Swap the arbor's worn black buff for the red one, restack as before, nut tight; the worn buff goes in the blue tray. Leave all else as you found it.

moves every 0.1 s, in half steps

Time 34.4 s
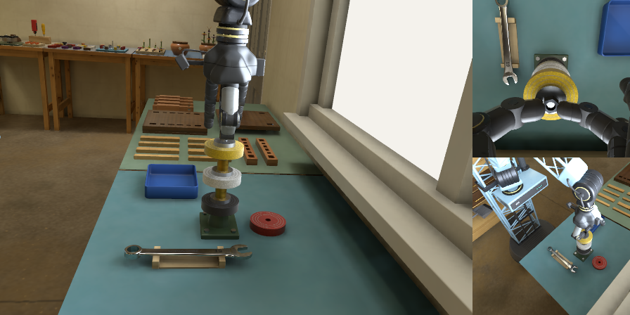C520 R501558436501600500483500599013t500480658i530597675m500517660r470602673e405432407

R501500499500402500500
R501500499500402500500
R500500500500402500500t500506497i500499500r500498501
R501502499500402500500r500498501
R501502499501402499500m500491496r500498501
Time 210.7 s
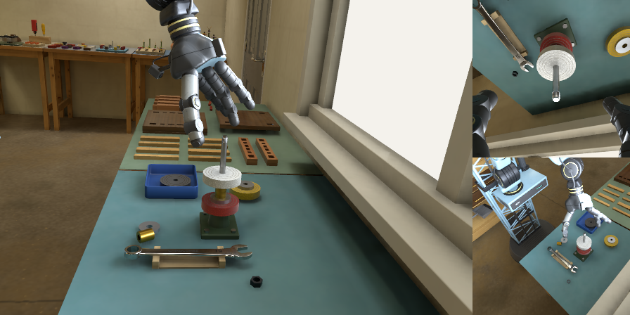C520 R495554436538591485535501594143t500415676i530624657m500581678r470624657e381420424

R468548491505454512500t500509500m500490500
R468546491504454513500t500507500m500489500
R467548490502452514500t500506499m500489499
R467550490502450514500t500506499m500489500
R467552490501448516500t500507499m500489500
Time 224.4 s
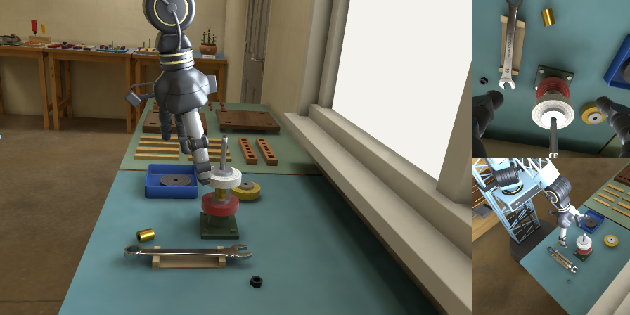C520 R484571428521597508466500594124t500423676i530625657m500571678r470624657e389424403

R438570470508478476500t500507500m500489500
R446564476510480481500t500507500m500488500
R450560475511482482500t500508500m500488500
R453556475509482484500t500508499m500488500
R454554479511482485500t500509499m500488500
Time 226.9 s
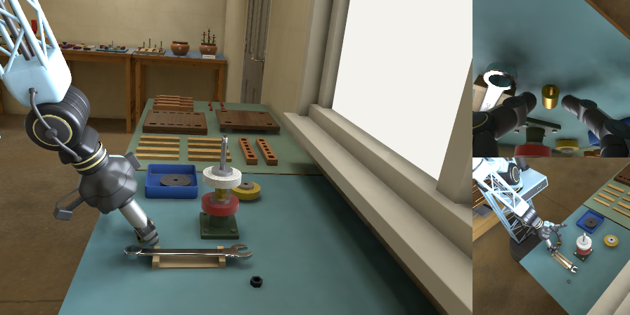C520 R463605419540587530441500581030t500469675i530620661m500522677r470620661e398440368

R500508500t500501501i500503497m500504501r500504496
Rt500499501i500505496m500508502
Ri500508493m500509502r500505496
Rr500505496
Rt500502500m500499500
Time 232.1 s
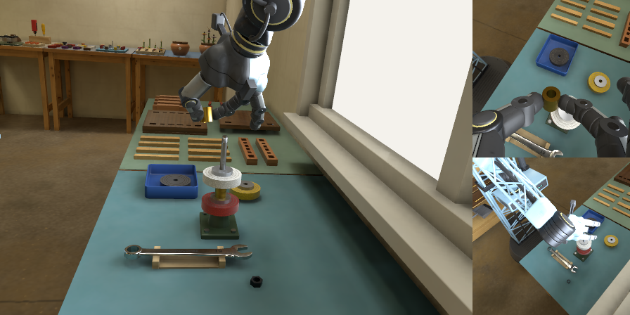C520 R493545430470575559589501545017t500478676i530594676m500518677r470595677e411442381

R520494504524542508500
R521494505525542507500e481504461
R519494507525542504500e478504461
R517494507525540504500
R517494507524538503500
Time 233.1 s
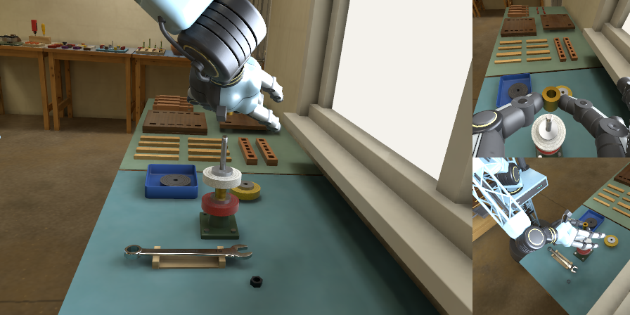C520 R501543433506550586600501493017t500478676i530594676m500518677r470595677e403442369

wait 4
R499500501
hold
hold
hold
R500510500501500499500
R500520500
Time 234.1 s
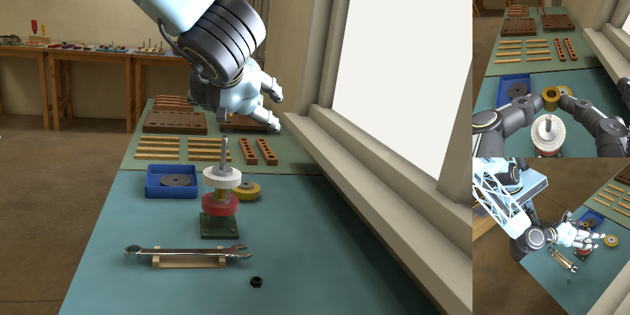C520 R501544433506550587600500493017t500478676i530594676m500518677r470595677e403443368

R499528499503500500500
R499526499
R499526499503500500500
R499524499
R499516499
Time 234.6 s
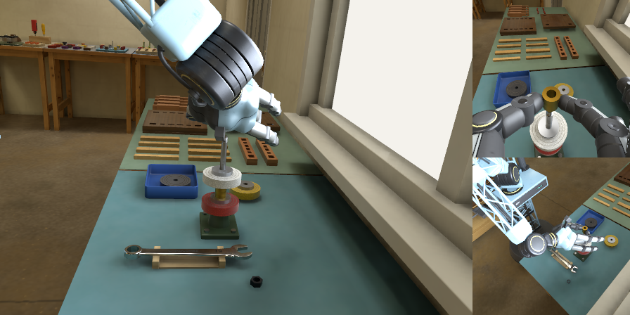C520 R501551433506548587600500493017t500478676i530594676m500518677r470595677e406446365

hold
hold
R500508500
R500516500
R500518500
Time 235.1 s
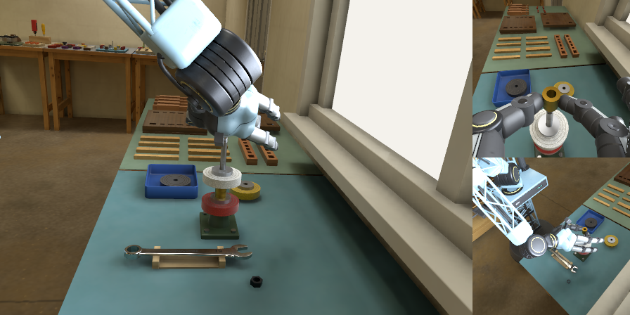C520 R501553433506548587600501493017t500478676i530594676m500518677r470595677e407448364

R500514500
R500510500
R500508500
R500506500
R500502500
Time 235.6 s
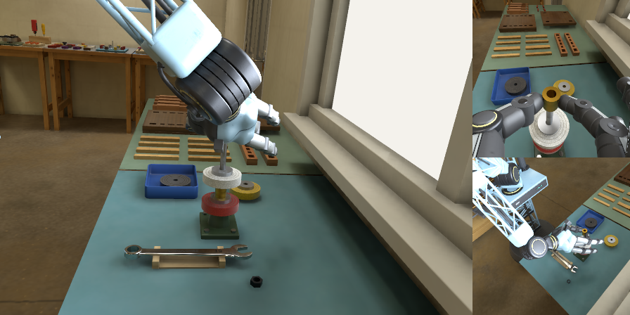C520 R501555433506548587600500493017t500478676i530594676m500518677r470595677e408449363

hold
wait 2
R500504500
R500508500
R500510500
R500508500
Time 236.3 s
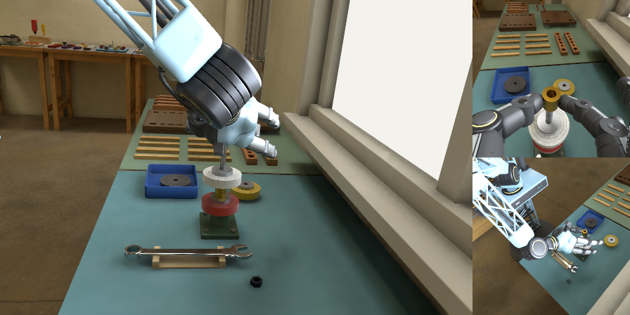C520 R501557433506548587600500493017t500478676i530594676m500518677r470595677e409450363

hold
R497502500
R497502500
R500502500
hold
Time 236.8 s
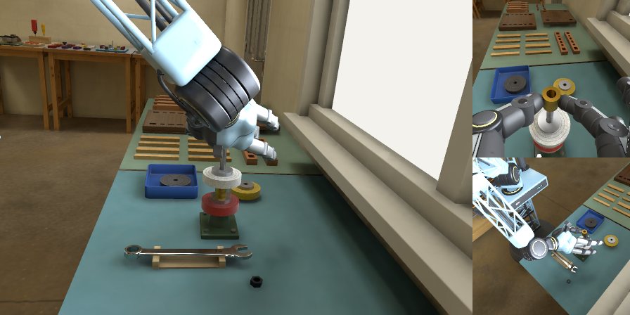C520 R501558433506548587600500493017t500478676i530594676m500518677r470595677e409450363

hold
R500500500
hold
hold
R500496500
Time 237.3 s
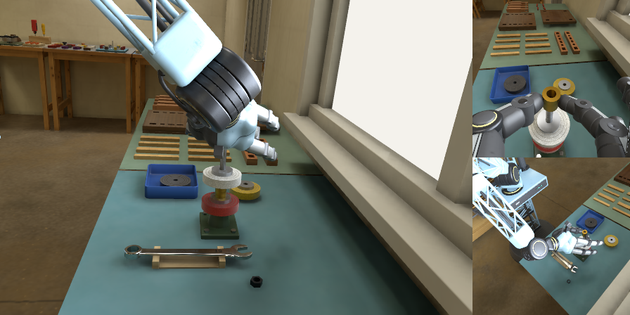C520 R501558433506548587600500493017t500478676i530594676m500518677r470595677e409450363

R499492499
R499494499
R499500499
hold
R500502500
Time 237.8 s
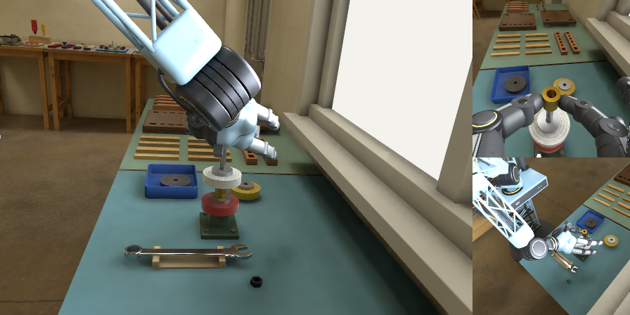C520 R501557432506548587600500493017t500478676i530594676m500518677r470595677e409450363

R500500503
hold
hold
R499500499
R500500497
R500502497
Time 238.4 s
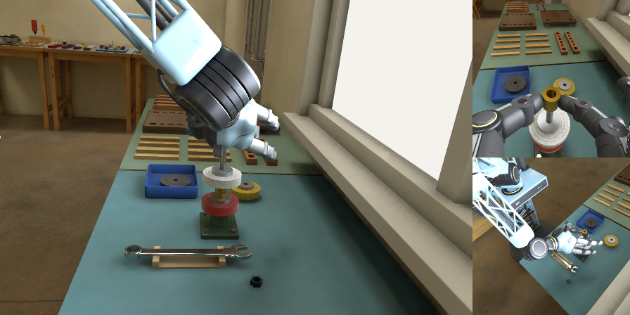C520 R501557433506548587600500493017t500478676i530594676m500518677r470595677e409450363

hold
hold
R500500500
hold
hold
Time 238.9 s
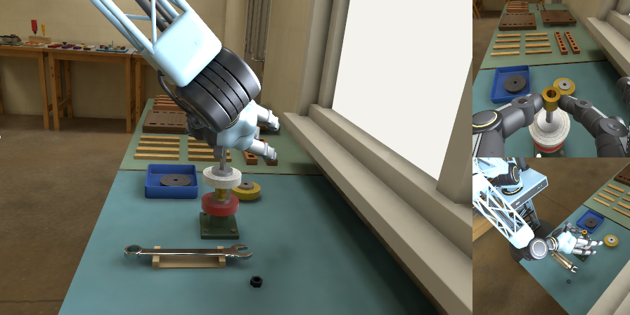C520 R501558433506548587600500493017t500478676i530594676m500518677r470595677e409450362

R499508501499500499500
R499518501
R499534501499500499500
R500546500497500500500
R500552500
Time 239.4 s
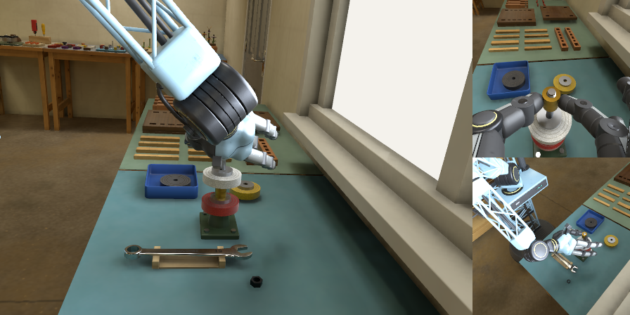C520 R501564433506549587600500493017t500478676i530594676m500518677r470595677e411453361

R500548500499500499500
R500536500
R500524500
R500512500t500508497m500488496
R500504500m500490497
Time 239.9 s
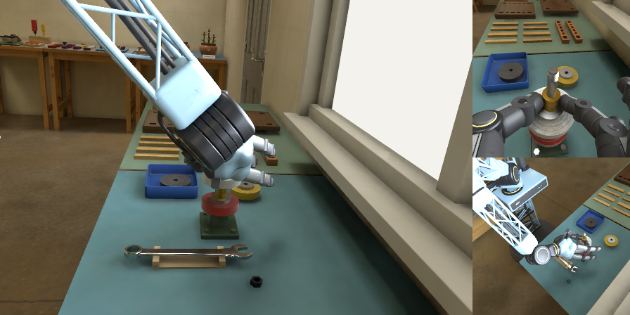C520 R501572433506550587600499493017t500478676i530594676m500518677r470595677e415458359

Rm500488496
Rt500509497m500486495
hold
Rt500504499m500493498
Rt500500499m500501500
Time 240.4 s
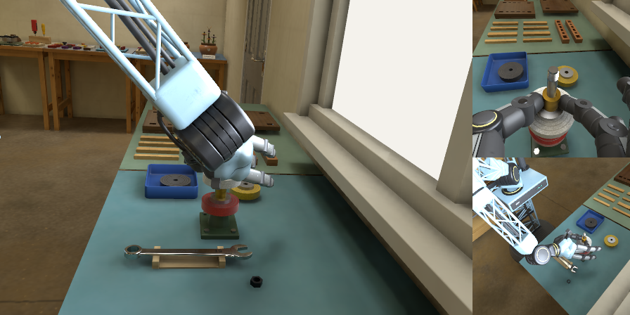C520 R501572433506550587600499493018t500478676i530594676m500519678r470595677e415458359

Rt500499500
Rm500501500
Rt500499500m500501500
Rt500499500
Rt500495500i500502499m500505500r500502499
Rt500491500i500515492m500508500r500515491
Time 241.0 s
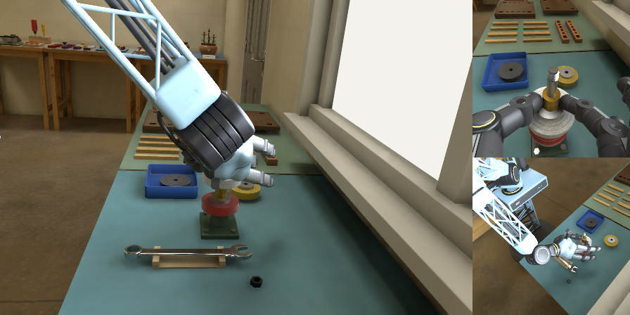C520 R501572433506550587600499493023t500476676i530595676m500522678r470595676e415458359

Rt500489500i500520489m500511500r500521488
Rt500492500i500520488m500508500r500523485
Ri500517488r500516489
Ri500511491r500507494
R500490503i500508494r500505496
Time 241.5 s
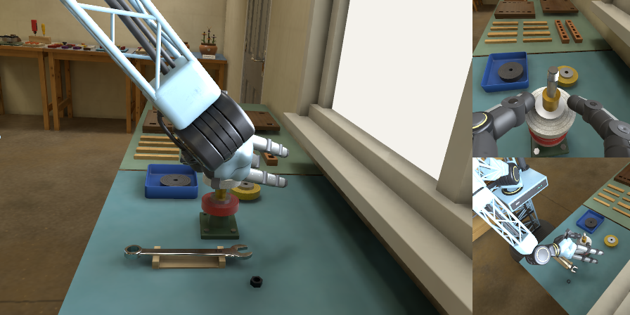C520 R501572433506550587600499493044t500466676i530620660m500532678r470620661e415458359

R500470506501500501500r500504496
R501440507i500502498
R501410504501500501500
R499400501503500500500
R500410500
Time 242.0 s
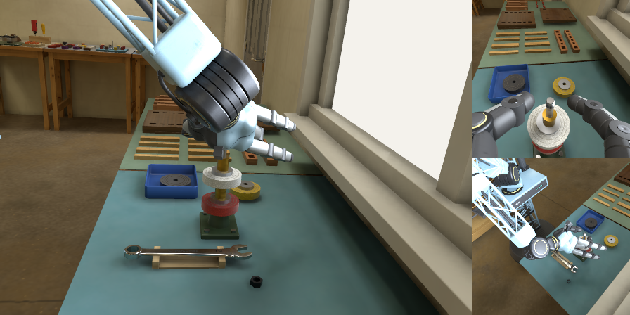C520 R501556434506549587600500493044t500465676i530624657m500532678r470624657e408449363

R500440500
R501470501
hold
hold
hold
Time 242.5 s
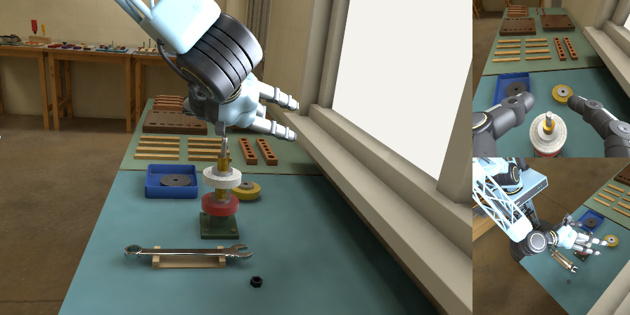C520 R501548434506548587600500493044t500465676i530624657m500532678r470624657e405445366

hold
Rt500492503m500509502
Rt500474506m500527505
Rt500453503m500546502
Rt500450498m500547498
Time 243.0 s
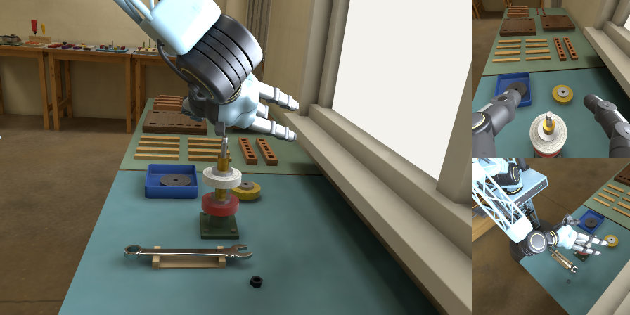C520 R501548434506548587600500493106t500436682i530624657m500565683r470624657e405446366

Rt500465496m500534495
hold
Rt500489496
Rt500494497
R501504504497498500500t500499498m500499499
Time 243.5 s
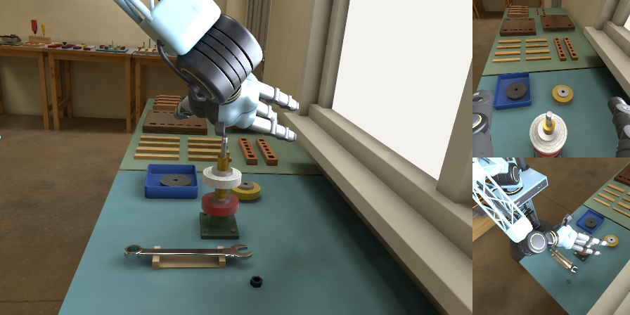C520 R501548434506548587600500493152t500408676i530624657m500590678r470624657e405446366

R509518522484488501500t500504499m500495500
R517536546469474501500t500508500m500492500
R526550571456464499500t500510500m500490500e567516563
R529558581449458494500t500511500m500490500e572526559
R531560580447458489500t500509500m500490500e572532559
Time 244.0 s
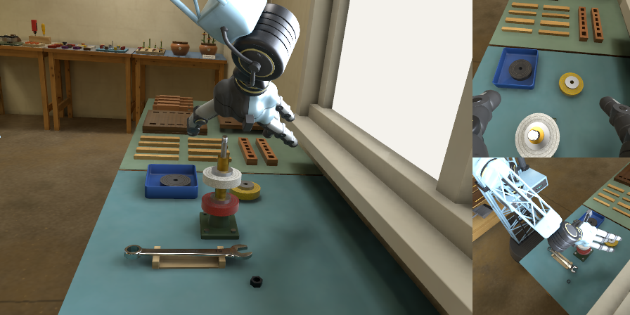C520 R506560447486572568598500519133t500420676i530624657m500577678r470624657e417449376

R531560582446458484500t500507500m500489500e568534568
R528560585447458480500t500506500m500489500e565534573
R526562584450456477500t500506500m500489500e562534579
R524562581453458475500t500507499m500489499e556530581
R521560578456460472500t500507499m500489500e543520590
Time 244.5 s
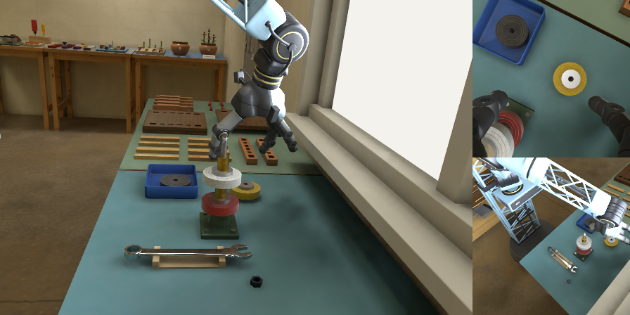C520 R513576466483595526585500553107t500430676i530624657m500560678r470624657e434458393

R519560572461464471500t500508499m500489500
R516570563466468471500t500508499m500489500
R515582553473472476500t500509500m500488496
R508582533483482483500t500509500m500489492
R503568516491490490500t500510500m500495497
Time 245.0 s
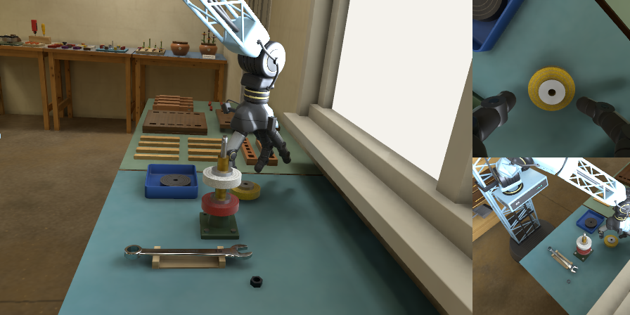C520 R517594478498600501570501571079t500441676i530624657m500543673r470624657e441463416

R500536503t500510500m500497495
R499512501t500509500
Rt500510495
Rt500505497m500499500
Rt500504500i500498502m500495499r500498502
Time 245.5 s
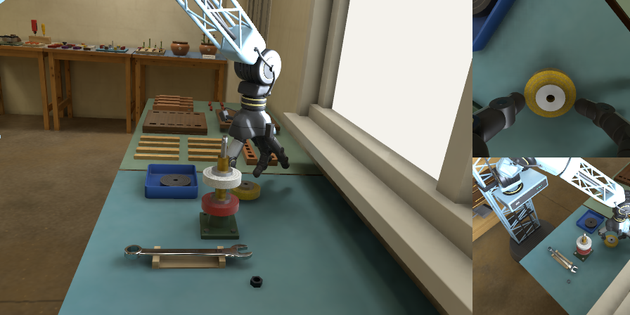C520 R517597479500600500570500572064t500453673i530624657m500541670r470624657e442464418

Rt500501498i500501500m500501500r500501500
Rt500503498m500499500
R500500497t500505498i500498502m500496499r500498502
Rt500501497i500499500m500501500r500499500
Rt500501499i500499500m500499500
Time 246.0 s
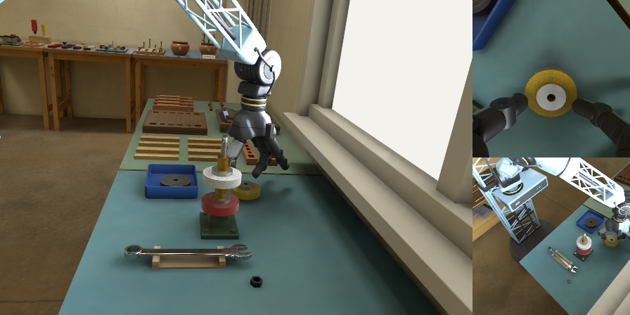C520 R517597478500600500570500572058t500457671i530623658m500538669r470622660e442464418

Rt500500497i500502498m500504501r500503497
Rt500500497i500502499
Rm500501499r500505496
R500508500t500503493m500497493
R500522500t500504492m500496492
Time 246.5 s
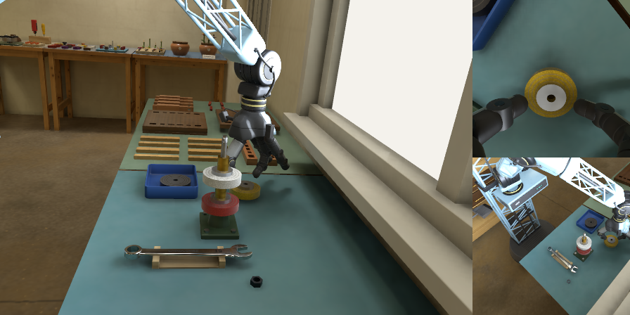C520 R517598478500600500570500572056t500459665i530625657m500538666r470624658e442464418

R500528500t500504493m500496493e511518498
R500526500
R500514500t500501498
R500506500t500500502m500498500
Rt500500505i500498502m500495498r500498502
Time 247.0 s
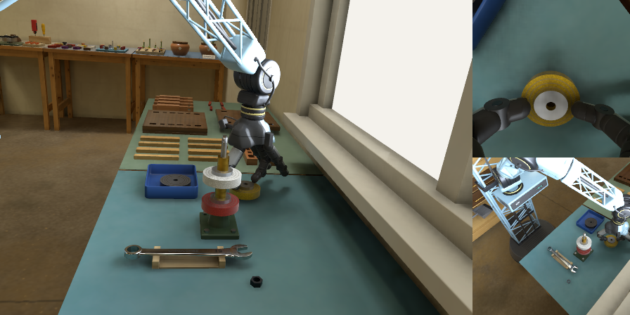C520 R517603479500600500570500572049t500463659i530625657m500535661r470625657e444467418

Rt500499502i500499500m500500499r500500499
Rt500500499m500502500
Rt500502496i500501499m500497500r500501499
Rt500506497m500493500
Rt500509498m500489500
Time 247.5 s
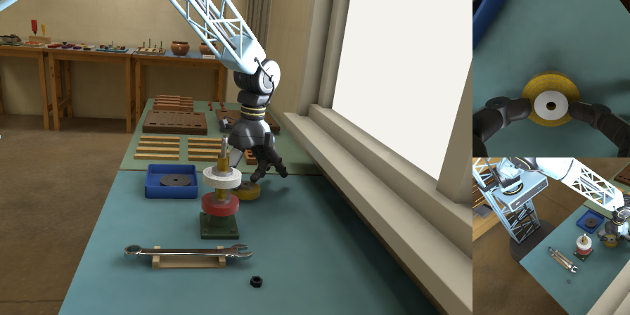C520 R517603479500600500570500572041t500465659i530621660m500529660r470622659e444467418

Rt500511499m500490500r500503497
Rt500507500m500495500
Rt500501499m500498499
Rt500503497i500500499m500492496r500500499
Rt500505497i500497503m500489495r500497502
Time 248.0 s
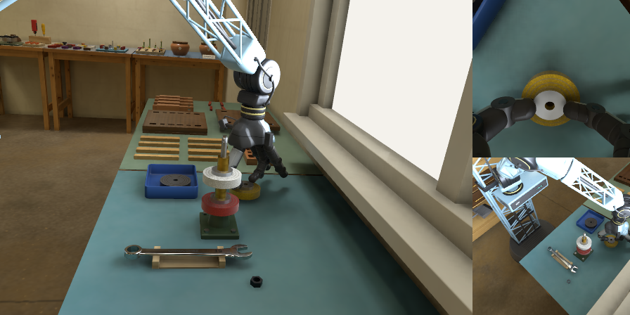C520 R517603479500600500570500572033t500469658i530621661m500525660r470620661e444467418

Ri500495504m500492497r500496503
Ri500496503m500491497r500498502
Rt500507497i500496503m500491496r500499500
R500498500i500494504m500490496
Rt500508496i500493505m500489495r500499500
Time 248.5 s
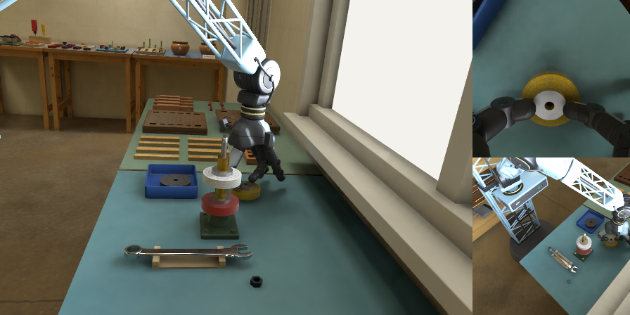C520 R517603479500600500570500572032t500469659i530613666m500525660r470610669e444467418

R500496500
R500492500t500509496i500493504m500487495r500502498
R500482500
R500468500t500510496i500494503m500485494r500503498
R500450497i500493504m500485493r500503498
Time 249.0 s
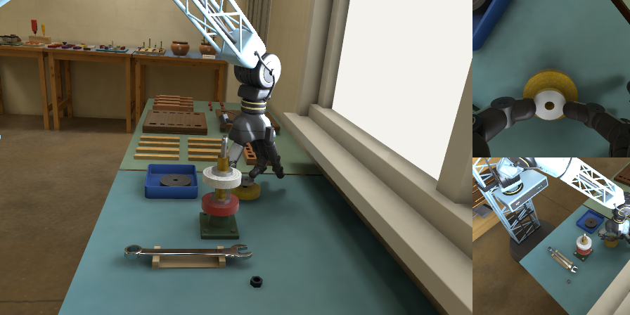C520 R517598479500600500570500572032t500469659i530604672m500524661r470605672e443466418

R497434494i500492504
R491416487
R487406479t500510495i500495502
R489406470e459454472
R491414463e461458468
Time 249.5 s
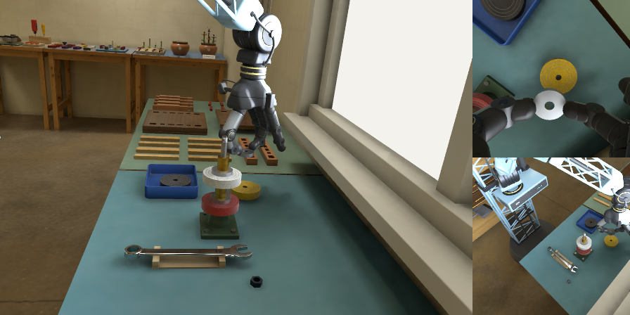C520 R515577474500600500569499572032t500469659i530596676m500525661r470605672e434454414

R487416450e454456463
R478416436
R472422423
R469434415
R468442410
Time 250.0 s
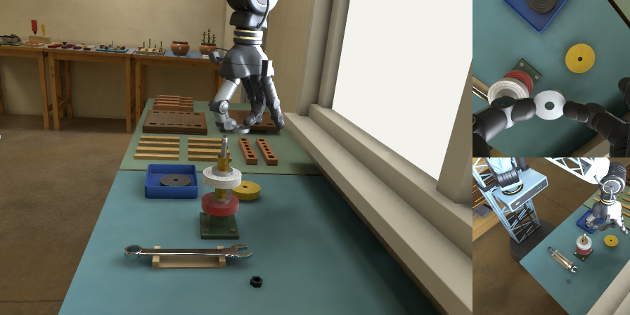C520 R509559458500600500569499572032t500469659i530596676m500525661r470605672e419442404

R467448406
R466454407
R471468419
R479496444e473488476
R489518467e497500481
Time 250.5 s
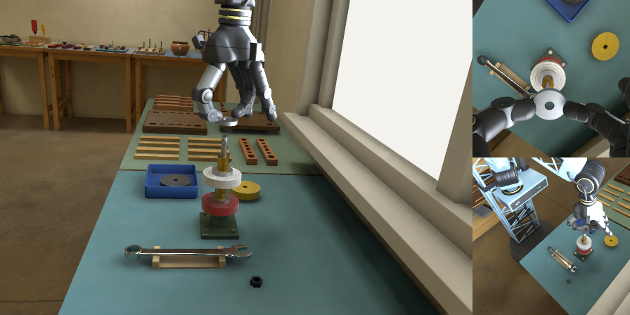C520 R501551437500600501569499572032t500469659i530596676m500525661r470605672e405433396

R496518487
R499506499
hold
hold
R503510500
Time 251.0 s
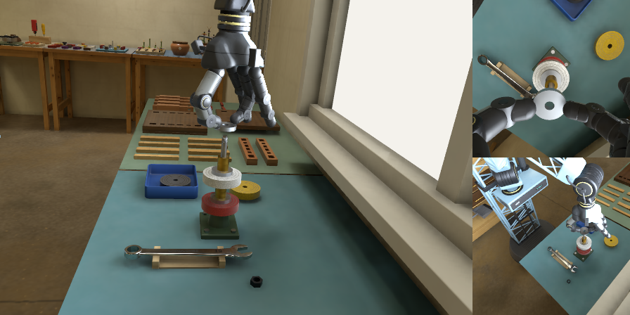C520 R501553436500600500570500572032t500469659i530596676m500525661r470605672e405434395

R501518501
R501522501
R500516500
R500512500
R500510500
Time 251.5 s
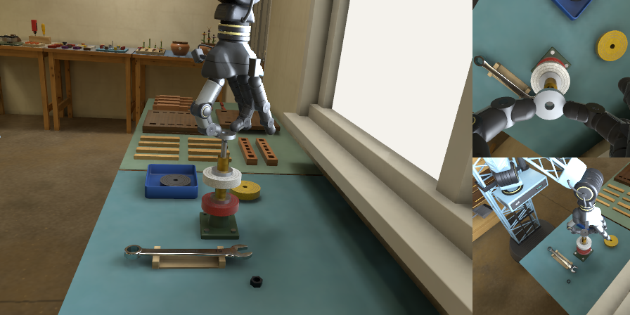C520 R501557436500600500570500572032t500469659i530596676m500525661r470605672e408435395

R500506500
hold
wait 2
R500504500
R500508500
R500510503
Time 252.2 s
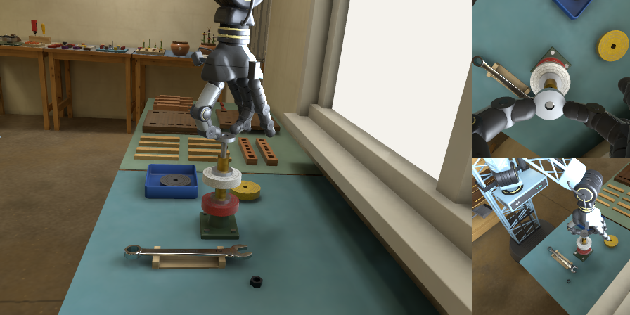C520 R501558436500600500570500572032t500469659i530596676m500525661r470605672e408436395

R500508503
R499504501
R499502499
R499502499
R500502500
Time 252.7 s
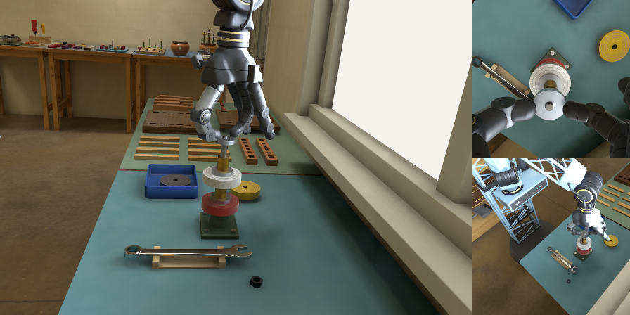C520 R501560437500600500570500572032t500469659i530596676m500525661r470605672e409436395

R500502500
R500502500
hold
hold
hold
R500506500
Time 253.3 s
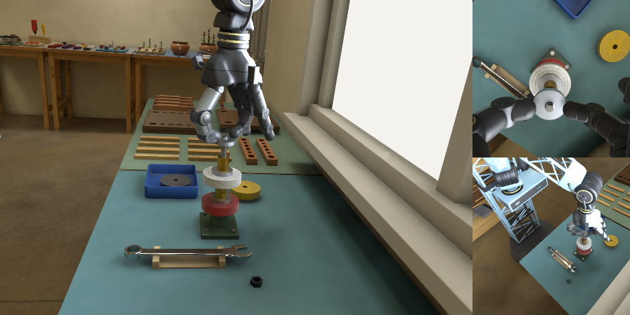C520 R501560437500600500570500572032t500469659i530596676m500525661r470606672e409436395

R500514500501500499500
R500526500
R500532500
R499530501
R500520500
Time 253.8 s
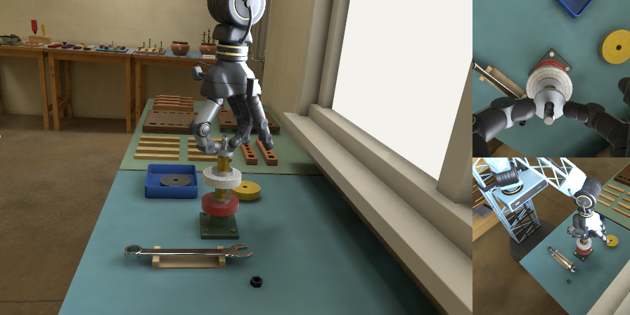C520 R501566437500600501570499572032t500469659i530596676m500524661r470606672e411438394

R500508500
hold
R500500500
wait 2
Rt500505498m500492497r500501499
R499500499499500501500t500501500m500499500r500501500
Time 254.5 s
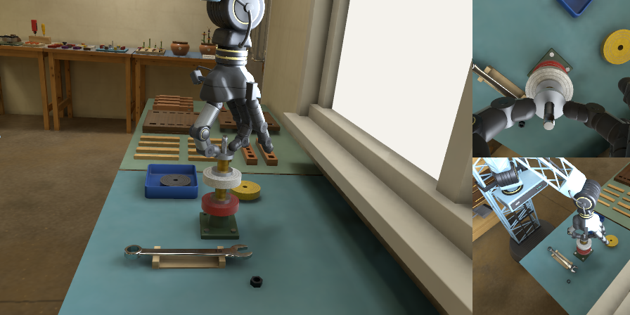C520 R501567437500600501570499572032t500469659i530596676m500525661r470604673e412438394

R499498496t500499500m500501500
R499494496r500502499
R500482497t500498500m500502500
R499464499t500497500r500499501
R500442500t500495500i500507497m500506500r500504497
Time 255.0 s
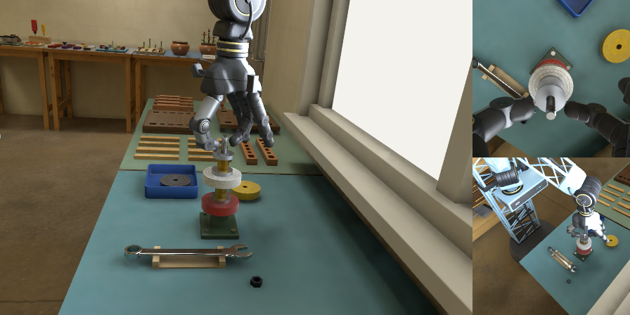C520 R501563436500600500570500572036t500467659i530596676m500526661r470606672e410437395

R500428500t500493502i500517490m500509500r500510493e469480501
R500432500t500491507i500520488m500511505r500508495e473484500
R500448500t500491510i500518488m500510508r500514489
R499472499t500495506i500514490r500508494
Rt500499502i500509493r500510492
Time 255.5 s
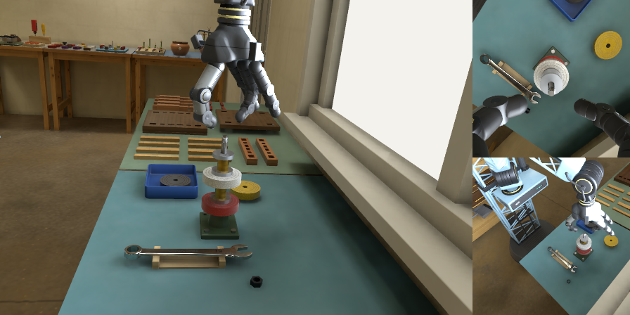C520 R501550436500600500570500572060t500457667i530621660m500540668r470619662e404433395

Rr500507494
Rt500499500i500503498
Rt500501499
Rt500499500m500502502r500502498
Rt500487507m500514507
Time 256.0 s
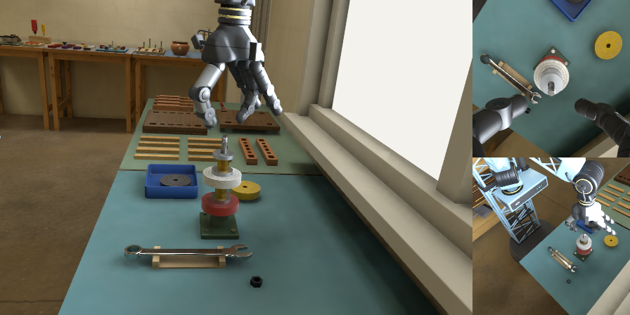C520 R501550436500600500570500572062t500457667i530623658m500542670r470623659e404433395

Rt500468511i500501499m500526510
Rt500460509i500502498m500537508
Rt500465503m500533503
Rt500479500
Rt500490499m500513498
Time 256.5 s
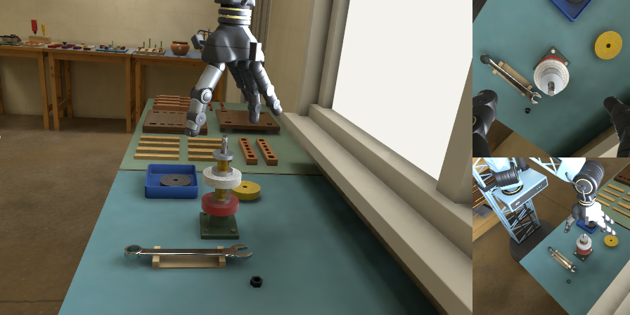C520 R501550436500600500570500572150t500412677i530623659m500586679r470623659e404433395

Rt500495499m500506499
Rt500496499
R504492513497500497500t500500499i500502498m500495500r500502498
R511482533493500493500t500505499m500491500
R518484559488500487500t500509499m500489500e506496537
